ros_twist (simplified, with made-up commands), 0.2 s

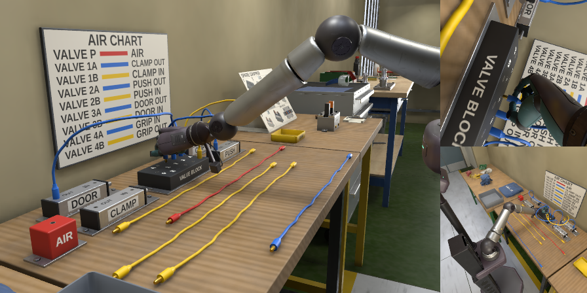R 838 173 71, 71 -56 -43, 62 78 0, 2, tips 18 34 106, 19 58 109, 7 45 63, -10 43 56, -22 42 51. Base. Camera 167 1091 366, 45 -86 -24, -89 -46 -2

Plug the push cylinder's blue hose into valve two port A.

twist: {linear: {x: 0.001, y: 0.000, z: -0.017}, angular: {x: 0.00, y: 0.00, z: 0.00}}
gripper: {position: 0.000}
thumb: {thumb_x: 0.000, thumb_y: 0.000, thumb_z: 0.000}
index: {index_x: 0.000, index_y: 0.000, index_z: 0.000}
middle: {middle_x: 0.000, middle_y: 0.000, middle_z: 0.000}
ring: {ring_x: 0.000, ring_y: 0.000, ring_z: 0.000}
little: {little_x: 0.000, little_y: 0.000, little_z: 0.000}
cmd_vel: {linear: {x: 0.000, y: 0.000}, angular: {z: 0.00}}
